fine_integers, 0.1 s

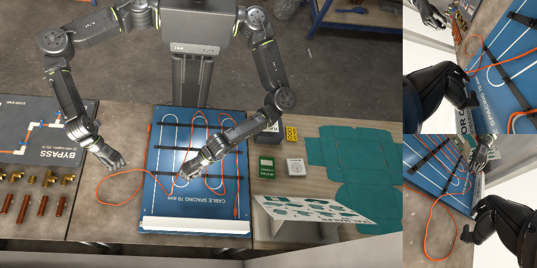R 569 -270 163, 23 -7 -97, 31 95 0, 12, tips 14 22 91, 15 57 91, 5 36 63, -8 34 55, -18 33 50. L 579 18 109, 36 7 -93, -19 98 0, 12, tips 14 -22 90, 14 -57 91, 5 -36 62, -9 -33 55, -18 -33 48. Base. Camera 914 -16 1137, -46 6 -89, -4 100 9
56895,-26971,16274,4584,28642,-557,1236,1437,2180,9074,1454,5739,9143,514,3614,6265,-820,3392,5528,-1797,3281,5010,57860,1811,10855,-2589,27515,483,1242,1416,-2166,9049,1439,-5724,9138,513,-3611,6192,-851,-3346,5500,-1809,-3338,4838,0,0,0

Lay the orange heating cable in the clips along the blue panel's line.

56904,-27002,16252,4583,28644,-545,1227,1434,2166,9078,1403,5740,9215,515,3616,6276,-823,3398,5491,-1785,3295,5016,59580,-4627,11447,-5518,27707,890,1316,1454,-2107,9013,1428,-5770,9168,513,-3610,6287,-854,-3355,5591,-1808,-3337,4938,6,-4,-1
